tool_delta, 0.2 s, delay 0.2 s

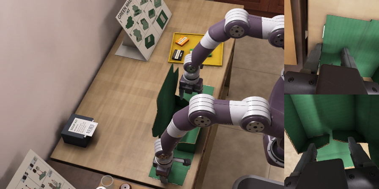R 119 1402 1207, 0 100 0, -94 0 34, 73. L -9 1475 852, 2 100 7, 34 -7 94, 46. Base. Camera 1489, -6 75 66, 100 7 0

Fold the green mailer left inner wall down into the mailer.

R500499509501500500501 L501508499499500500499 B500500500
